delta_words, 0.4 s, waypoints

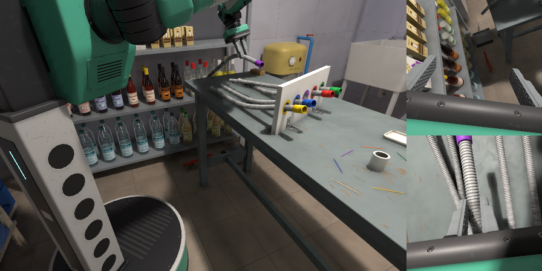R 181 168 1032, 34 88 -34, -90 20 -39, 18. L -462 -73 1251, 66 68 32, 3 40 -91, 110. Camera 1148, -2 50 87, 100 3 0

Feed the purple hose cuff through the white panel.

R right 40 down 32 near 76 tipaway 0 close 18 L right 0 tipaway 0
